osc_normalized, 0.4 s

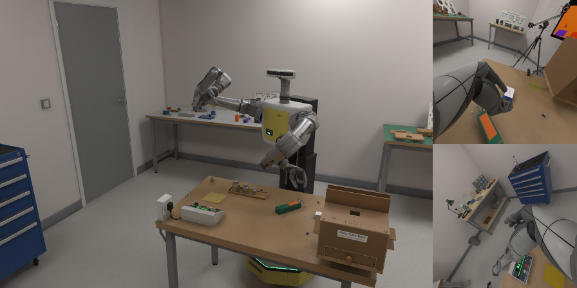R 627 -53 608, 51 73 -46, 72 -65 -23, 104, tips 9 -10 133, 25 112 135, 7 113 135, -11 113 131. L 271 349 162, 37 63 -68, 87 -49 2, 14, tips 15 -29 134, 16 -72 136, 6 -46 80, -11 -44 71. Base. Camera 1588 1406 962, -55 -77 -32, -81 58 -1

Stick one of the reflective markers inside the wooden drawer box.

[0.000, -0.002, 0.000, 0.000, 0.000, 0.000, -1.00, 0.000, 0.000, 0.000, 0.000, 0.000, 0.000, 0.000, 0.000, 0.000, 0.000, 0.000, 0.000, -0.524, -0.140, -0.206, -0.025, 0.027, 0.349, 0.78, 0.001, -0.008, -0.001, -0.002, 0.012, 0.001, 0.000, 0.000, 0.000, 0.000, 0.000, 0.000, 0.000, 0.000, 0.000]
